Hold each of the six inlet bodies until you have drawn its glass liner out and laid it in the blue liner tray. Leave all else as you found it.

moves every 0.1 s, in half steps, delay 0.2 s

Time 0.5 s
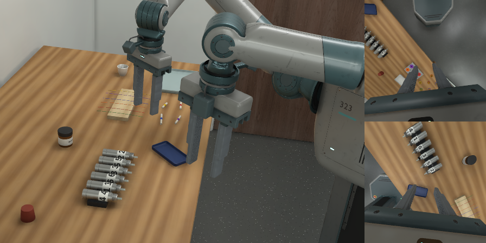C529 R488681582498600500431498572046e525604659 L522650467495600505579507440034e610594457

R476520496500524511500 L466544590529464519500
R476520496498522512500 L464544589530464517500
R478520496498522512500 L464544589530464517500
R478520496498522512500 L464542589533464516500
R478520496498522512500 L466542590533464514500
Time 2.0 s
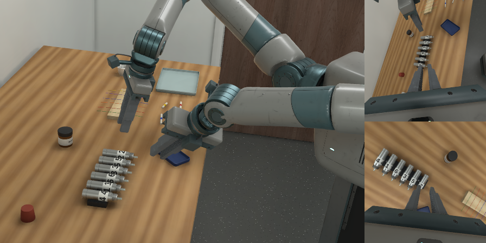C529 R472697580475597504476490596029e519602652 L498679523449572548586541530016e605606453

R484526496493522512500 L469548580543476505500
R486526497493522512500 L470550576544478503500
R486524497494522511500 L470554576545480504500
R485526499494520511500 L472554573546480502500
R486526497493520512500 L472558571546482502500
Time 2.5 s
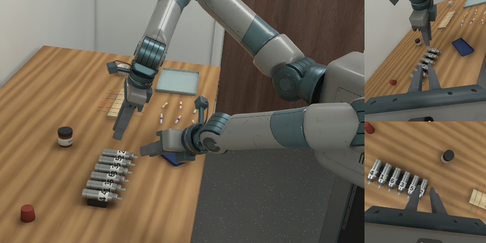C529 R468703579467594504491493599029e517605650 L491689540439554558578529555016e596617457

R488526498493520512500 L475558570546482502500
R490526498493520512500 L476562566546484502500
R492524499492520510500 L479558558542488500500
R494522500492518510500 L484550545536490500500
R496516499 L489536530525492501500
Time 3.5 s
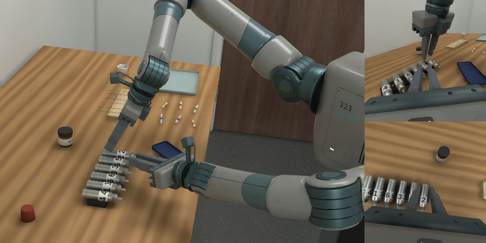C529 R464711579458590505512500599029e512611649 L483707558430526566568500573016e587657459

hold
L504496499
R504496501 L506494500
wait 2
R504496501
hold
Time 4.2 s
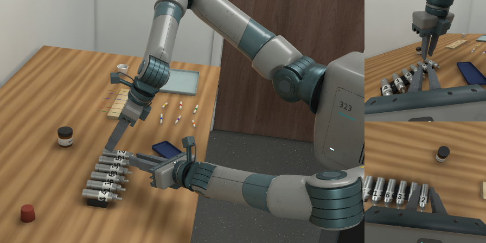C529 R464711579458590505512500599029e512611649 L483707558429526566568500573016e587657458

hold
R503514499e490508492
R501532498e483520489
R500540500
R500534500
R502520501
hold
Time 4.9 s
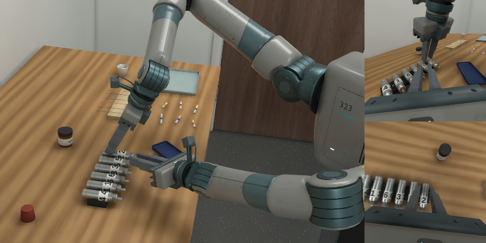C529 R464715579458590505512500599029e510613648 L483707558429526566568500573016e587657458

hold
R502498501500500500471
hold
hold
hold
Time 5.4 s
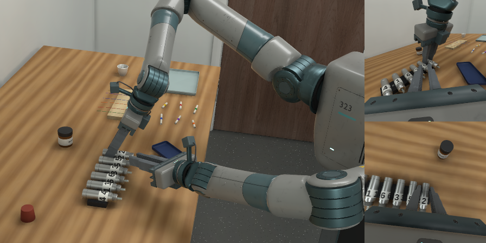C529 R464718579458590505512500599024e509615648 L483707558430526566568500573016e587657458

R502494501
R502474501
R502454501500502500500
R504446499500514500500
R505452498500528500500
R506466496500538500500
R505478493500542500500
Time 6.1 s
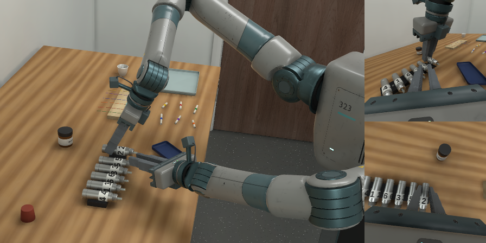C529 R464712579458591507516500599024e511611647 L483707558430526566568500573016e587657458

R505484491500542500500
R506488489500542500500
R507490488499542502500
R507494486497544501500 L501496503
R508496484497544501500 L495498509
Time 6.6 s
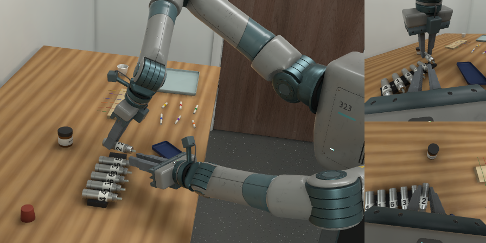C529 R465708577462591519544499590024e507605636 L483707558430526566568500573016e587657458

R507496486498542499500 L485498518
R506496489500528500500 L479500522
R505496493 L480498520
R505496498 L486498514
R504496499500502500500
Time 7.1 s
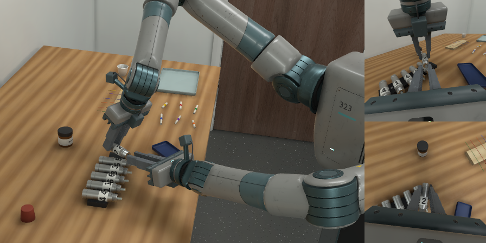C529 R465708575468591528566500575024e505603627 L481707560430526566569500573016e586658461

hold
hold
L503498499
hold
L503498499500500500484
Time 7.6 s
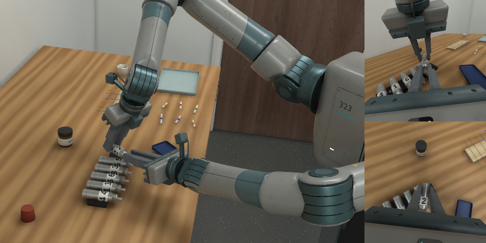C529 R466709574469591529568500573024e504602625 L479707562430526566568500573016e585659463

hold
hold
hold
L510496495
L517496487
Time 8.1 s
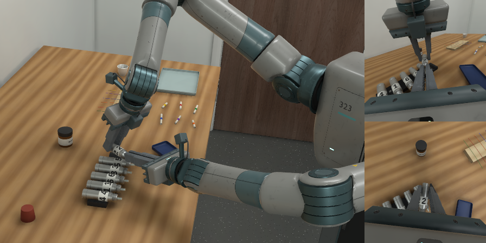C529 R465709574469591529568500573024e504602625 L479707562430526566568500573005e585659463

L533496474
L547498459
R499496504 L558498451
R492494510 L562498446
R486494516 L556496450
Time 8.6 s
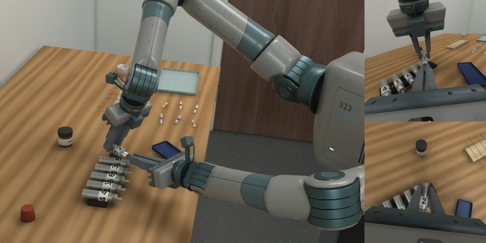C529 R466709574470591528568500573024e504602625 L484707557429526566568500573005e588657457

R482496521 L545496463
R484496520500492500500 L542500496498506499500
R493498514500480500500 L547504540495516496500
R501498509499468502500 L560508581493526495500
R507498505499460502500 L572508607490532492500
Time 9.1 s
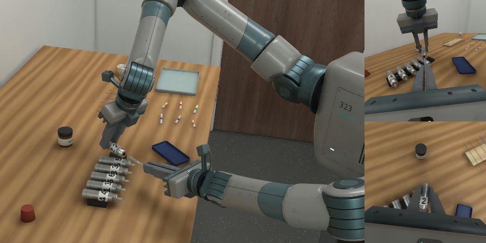C529 R462709578468591528565500576024e505604630 L494708552431527568570500571005e593654449

R508498503500458500500 L579510618488536491500
R508498501500456500500 L578510620488536491500
R508498503500456500500 L573516611490536492500
R508498501500456500500 L563522595492532493500
R510498502500458500500 L550528569493524495500
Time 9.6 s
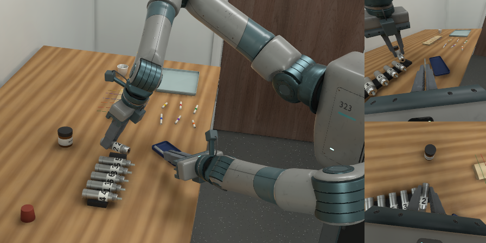C529 R463709578462591518543500590024e507607638 L507710573449535578584501554005e589652456

R510498502502458501500e519516543 L530534541495516496500
R508498501502464501500e516512533 L515530516
Re510506520
hold
hold
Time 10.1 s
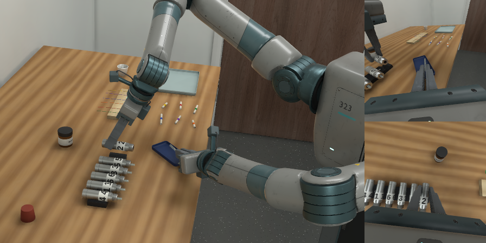C529 R464710579458590506513500599024e512612649 L515716584462540583591500542005e586659462

hold
hold
L502498501499500502511
hold
hold
hold
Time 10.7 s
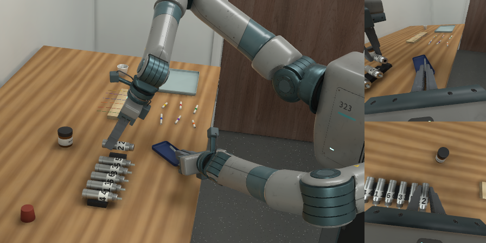C529 R464710579458590506512500599024e512612649 L515717584461540583591500542016e585659462

R504502501 L499490496502498501500
R504514501 L493476491502496501500
R504526501 L477466477504490501500
R504532501 L460460464505484504500
R504530499 L444464450507480505500
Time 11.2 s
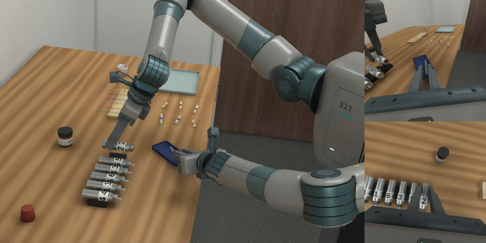C529 R464711579458590506512500599024e511613649 L514715583460539583590500543016e586657461

R504524499 L433472438506476506500
R504516499 L425480430508474507500
L423486430508474507500
R502502501498500499510 L424488432508474507500
R502498501498500499505 L426488433509476505500
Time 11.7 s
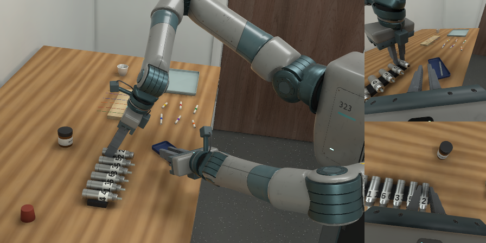C529 R464717579458590506512500599024e509617649 L502710573448535578584501555016e587655459

L433490438509476505500
R502498501500500500500 L439490444507480505500
L453492453505482504500
L462492463503486503500
R504486501 L475494474503490503500
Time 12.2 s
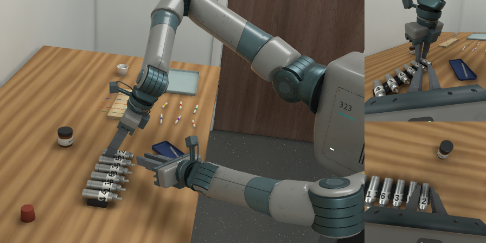C529 R464718579458591505512500599029e509617649 L487708560435528570573500568016e589660456

R504464499 L486496486501494503500
R503452486
R498456463e492466463
R497472448
R496490446
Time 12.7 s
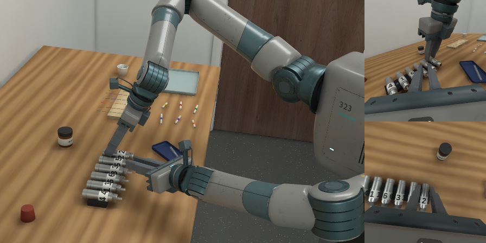C529 R464713578458591505512500599029e510613648 L481707555430526566568500573016e589661456

R497498456
hold
hold
hold
R503496499
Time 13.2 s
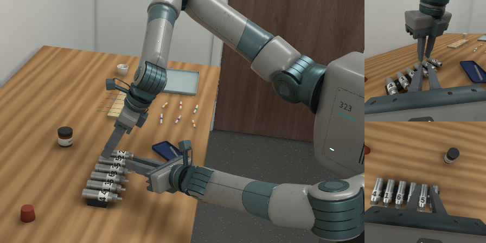C529 R463711569458591506513500599029e506610639 L481707554429526566568500573016e589661457

hold
R503500499
R502514501
R502530501
R502536501
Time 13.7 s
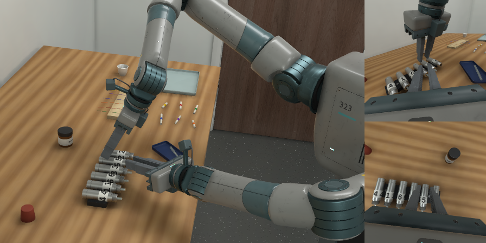C529 R463711569458591505512500599029e506610639 L481707555429526566568500573016e589661456

R502532501
hold
hold
hold
R502498501500498500471
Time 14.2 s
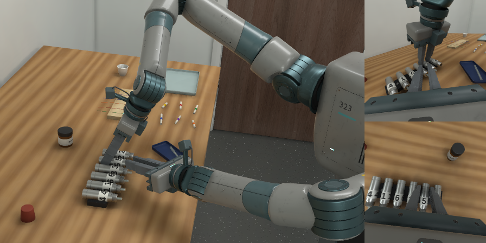C529 R463718569458591505513500599029e504613638 L481707555429526566568500573016e589661457

hold
R502498501500500500500
hold
R503494499
R503476499
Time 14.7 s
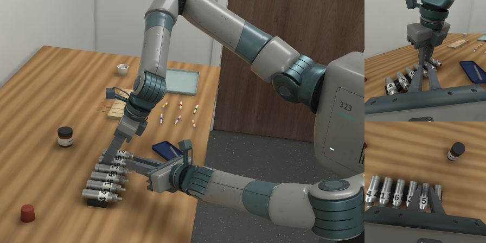C529 R463718569458591505512500599024e504613638 L481707555429526566568500573016e589661457

R503458499500502500500
R504452501500512500500
R505458504500524500500
R504474506500534500500
R502482505500540500500
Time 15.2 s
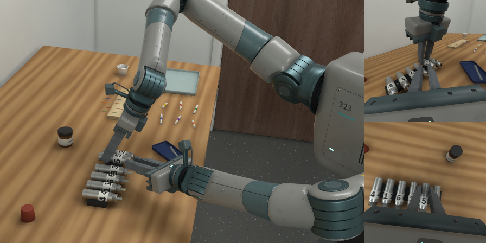C529 R463712569458591507516500599024e506610637 L481707555429526566568500573016e589661456

R504488506500544500500
R505488504499544502500
R505488504499546502500
R507488505500544500500
R507488505500544500500 L495496507
